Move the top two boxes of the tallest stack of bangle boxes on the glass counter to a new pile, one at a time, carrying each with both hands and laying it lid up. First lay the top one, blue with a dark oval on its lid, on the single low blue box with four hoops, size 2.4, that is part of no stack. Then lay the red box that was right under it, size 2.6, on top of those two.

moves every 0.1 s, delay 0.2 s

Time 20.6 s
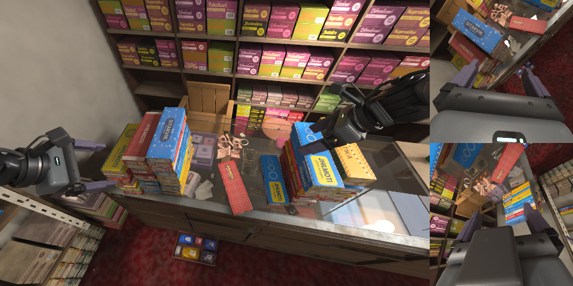C550 R566590328463588531440503420094e617540237 L426589306533579552541537417094e349560229

hold
B500502498
B499508493
B497515486
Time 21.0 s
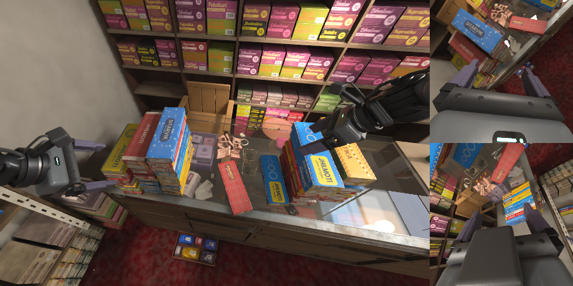C550 R566590328463588531440503420094e617540237 L426589306533579552541537417094e348560229

B495523479
B494530473
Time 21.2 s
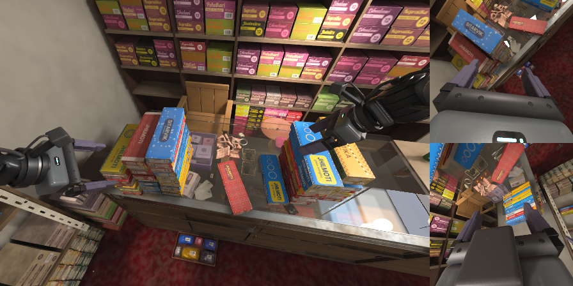C550 R566590328463588531440503420094e617540237 L426589306533579552541537417094e348559229

B494537467
B493543461
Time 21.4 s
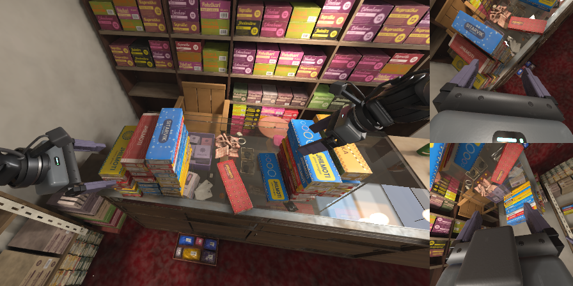C550 R566590328463588531440503420094e617540237 L426589306533579552541537417094e348559229

B492549456
B491554451
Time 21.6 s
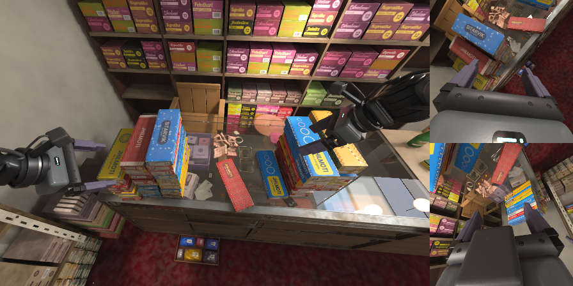C550 R566590328463588531440503420094e617540237 L426589306533579552541537417094e348559229

B491559447
B491562444
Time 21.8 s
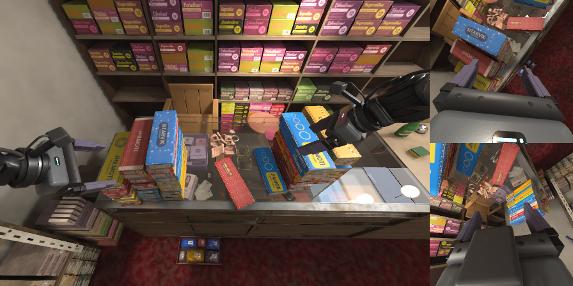C550 R566590328463588531440503420094e617540237 L426589306533579552541537417094e349559229

B490565441
B490567439
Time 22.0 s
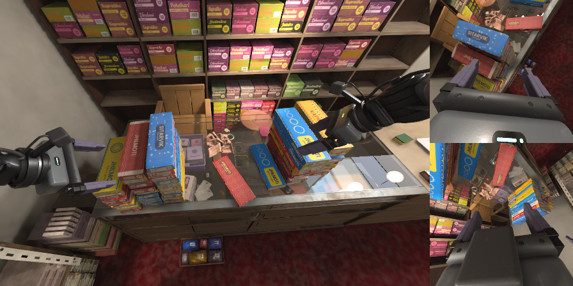C550 R566590328463588531440503420094e617540237 L426589306533579552541537417094e349559229

B490568438
B490569438
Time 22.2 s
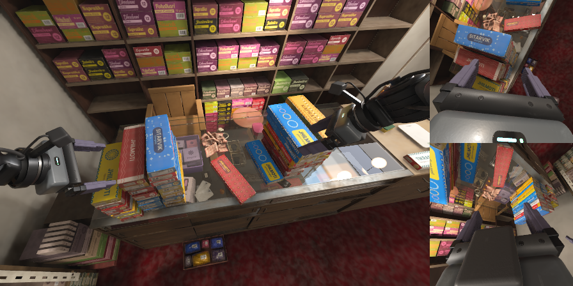C550 R566590328463588531440503420094e619540240 L426589306533579552541537417094e351559226

B490569438
B491567440
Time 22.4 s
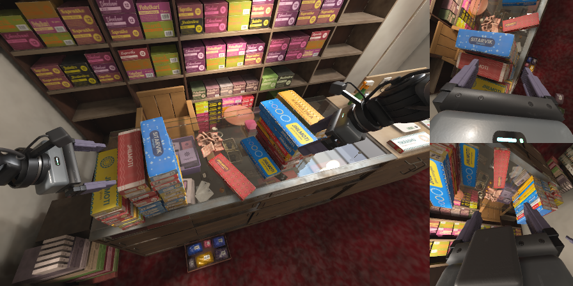C550 R566590328463588531440503420094e617540237 L426589306533579552541537417094e349559229

B491565442
B491562444
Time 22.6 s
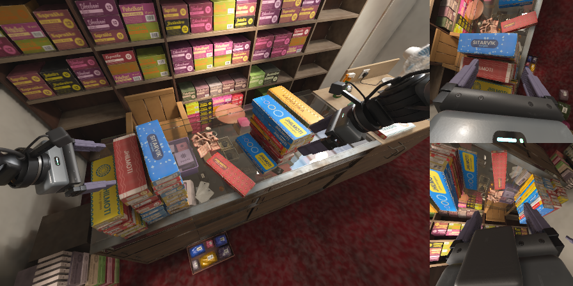C550 R566590328463588531440503420094e617540237 L426589306533579552541537417094e349559229

B491558447
B492554451
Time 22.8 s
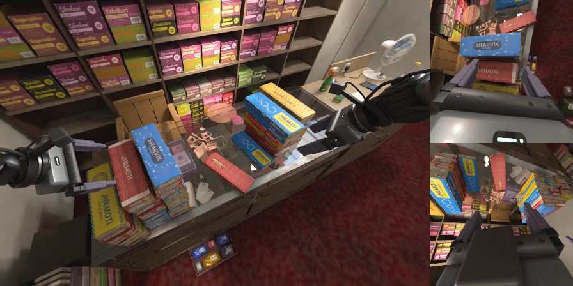C550 R566590328463588531440503420094e617540237 L426589306533579552541537417094e349559229

B492549456
B493543461
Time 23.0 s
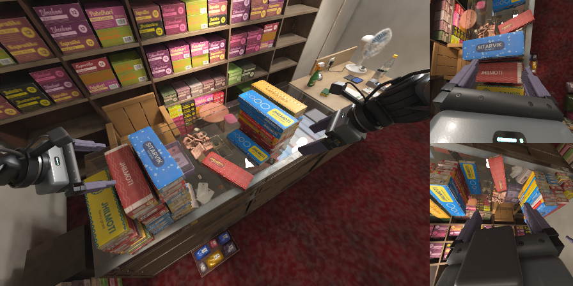C550 R566590328463588531440503420094e617540237 L426589306533579552541537417094e349559229

B494536466
B495530472
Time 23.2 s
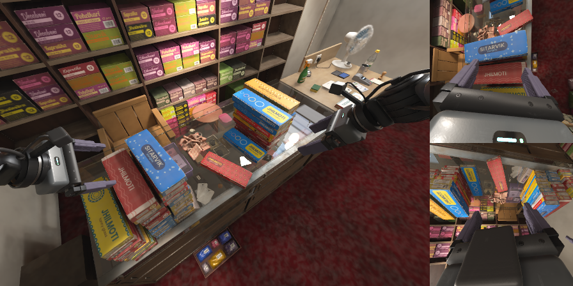C550 R566590328463588531440503420094e617540237 L426589306533579552541537417094e349559229

B496523479
B497515486
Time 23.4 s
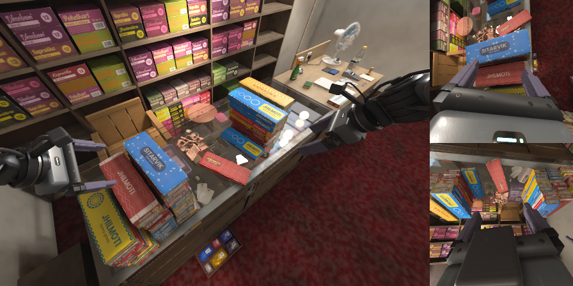C550 R566590328463588531440503420094e617540237 L426589306533579552541537417094e349559229

B498508493
hold
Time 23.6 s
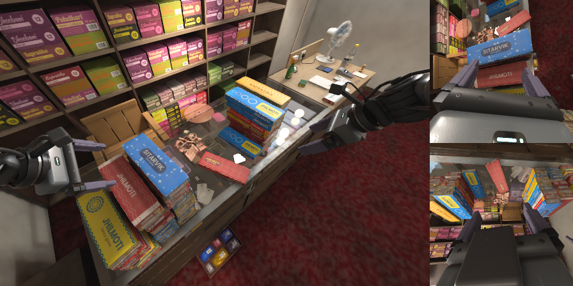C550 R566590328463588531440503420094e617540237 L426589306533579552541537417094e349559229

hold
hold
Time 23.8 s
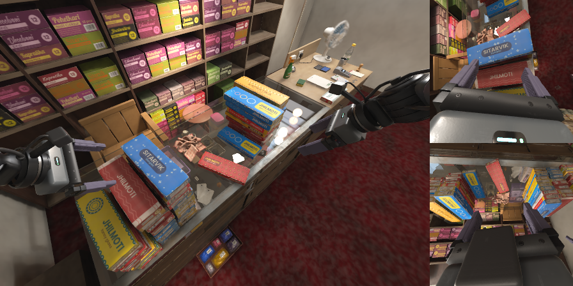C550 R566590328463588531440503420094e617540237 L426589306533579552541537417094e349560229

hold
hold
